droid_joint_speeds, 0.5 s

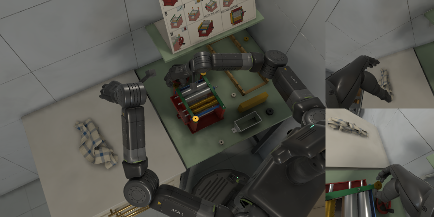R joints 70 36 -67 89 62 -65 19, 570 -127 147, 0 0 -100, 86 51 0, 29, tips 15 25 124, 23 69 125, 6 69 125, -10 40 66, -22 39 59. L joints 89 22 -47 76 49 -103 36, 596 152 387, 0 0 -100, -100 0 0, 96, tips 15 12 123, 21 -106 124, 4 -106 125, -13 -107 122, -28 -104 102. Torso joints 380. Base. Camera 148 379 1329, 30 -29 -91, -75 -67 -3

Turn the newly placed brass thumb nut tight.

[0.00, 0.00, 0.02, -0.06, 0.17, 0.03, -0.29, 0.68, 0.000, 0.000, 0.000, 0.000, 0.000, 0.000, 0.000, 0.000, 0.000, 0.000, 0.000, 0.000, 0.000, 0.000, 0.000, 0.00, 0.00, 0.00, 0.00, 0.00, 0.00, 0.00, 0.00, 0.000, 0.000, 0.000, 0.000, 0.000, 0.000, 0.000, 0.000, 0.000, 0.000, 0.000, 0.000, 0.000, 0.000, 0.000, 0.000, 0.000, 0.000, 0.000]
